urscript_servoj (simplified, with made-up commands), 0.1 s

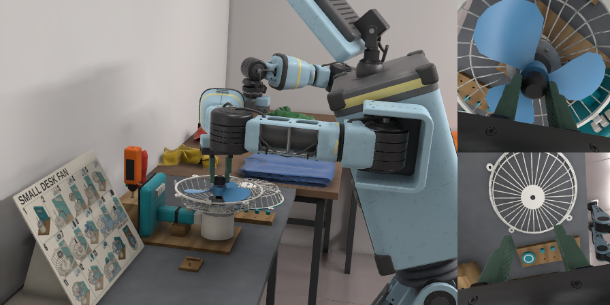R joints 121 75 -93 106 -86 96 -59, 441 -434 232, 0 -1 -100, -100 0 0, 52. L joints 112 4 -90 85 90 -89 -168, 462 -53 183, 0 -1 -100, 93 37 0, 31. Torso joints 452. Base. Camera 121 1691 734, 17 -95 -26, -98 -19 5
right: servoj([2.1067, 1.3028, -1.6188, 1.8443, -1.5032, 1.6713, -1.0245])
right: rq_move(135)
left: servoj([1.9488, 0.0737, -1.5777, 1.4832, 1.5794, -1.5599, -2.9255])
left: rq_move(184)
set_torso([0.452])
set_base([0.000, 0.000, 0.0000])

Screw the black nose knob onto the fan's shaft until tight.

left: servoj([1.9476, 0.0746, -1.5789, 1.4869, 1.5782, -1.5586, -2.9227])
left: rq_move(149)
